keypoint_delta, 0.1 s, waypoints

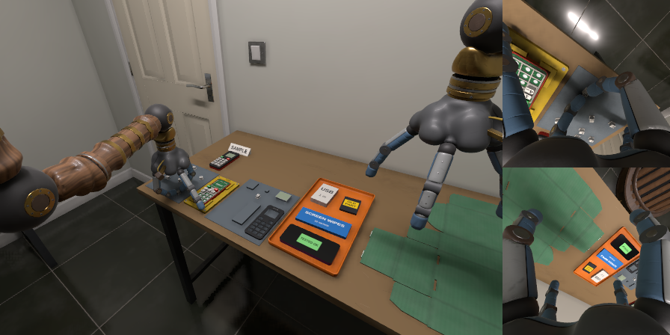R 334 313 397, 0 100 0, -78 0 63, 195, tips 0 -110 179, 109 0 179, 0 109 179, -109 0 179. L -290 548 724, 0 100 0, -70 0 -71, 12, tips 0 16 163, 146 0 157, 0 -16 163, -146 0 158. Base. Camera 1358, -3 53 85, 100 5 0

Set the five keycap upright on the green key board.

R500500500500500500500500500t500500500m500500500 L500499500508501509491501492t500493500i500500501m500507500r501500501 B500500500
